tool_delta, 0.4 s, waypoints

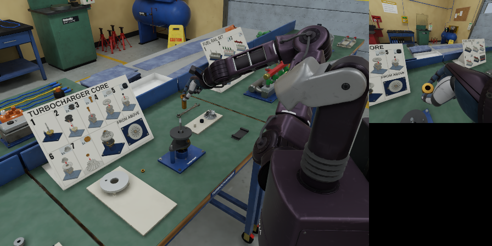R -15 465 910, -59 81 0, -6 -4 100, 13, tips 12 22 104, 13 57 105, 6 38 53, -8 35 47, -18 35 43. Base. Camera 716, -2 54 84, 100 3 0

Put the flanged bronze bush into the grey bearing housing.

R512457511507501492487t501515496i501485496m500500500r500499501l500500500 B500500500
